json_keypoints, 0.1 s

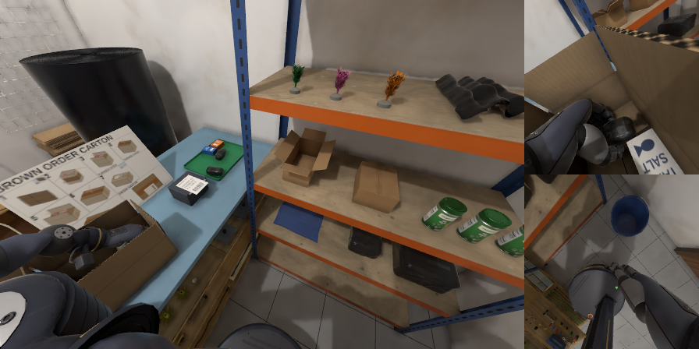R 90 -381 811, 3 88 -47, 6 -47 -88, 30, tips 56 104 74, 27 144 97, 4 153 102, -18 145 97, -40 122 85. L 257 473 813, -6 -16 -99, -95 32 0, 39, tips 15 -21 125, 21 -74 126, 5 -77 126, -13 -80 122, -27 -75 109. Base. Head 17 43. Camera 129 25 1401, 70 22 -68, 30 -96 0
{"right": {"points": [86.4, -487.1, 866.7, 89.0, -369.4, 832.5, 92.0, -392.8, 788.7], "thumb": [55.7, 103.7, 74.2], "index": [26.9, 143.5, 96.6], "middle": [4.1, 153.4, 101.9], "ring": [-17.9, 144.6, 97.5], "little": [-40.0, 122.4, 84.9]}, "left": {"points": [263.7, 492.5, 931.0, 228.8, 482.9, 812.8, 285.0, 463.7, 812.7], "thumb": [15.5, -21.3, 124.6], "index": [20.8, -74.3, 125.9], "middle": [4.5, -77.1, 126.0], "ring": [-12.9, -79.8, 121.7], "little": [-26.9, -75.2, 109.3]}, "base": [0.0, 0.0, 0.000], "head": [0.300, 0.749]}

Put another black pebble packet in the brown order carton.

{"right": {"points": [86.3, -487.2, 866.4, 89.0, -369.7, 832.0, 91.9, -392.8, 788.5], "thumb": [55.6, 103.8, 74.7], "middle": [4.1, 153.0, 102.3], "little": [-39.7, 122.4, 85.3]}, "left": {"points": [263.7, 492.5, 931.6, 226.8, 483.6, 813.4, 287.1, 462.9, 813.3], "thumb": [15.4, -18.8, 124.6], "index": [20.8, -76.8, 125.8], "middle": [4.5, -80.6, 126.0], "ring": [-13.0, -83.4, 121.6], "little": [-27.0, -78.6, 109.3]}, "base": [-0.1, 0.0, 0.000], "head": [0.298, 0.749]}
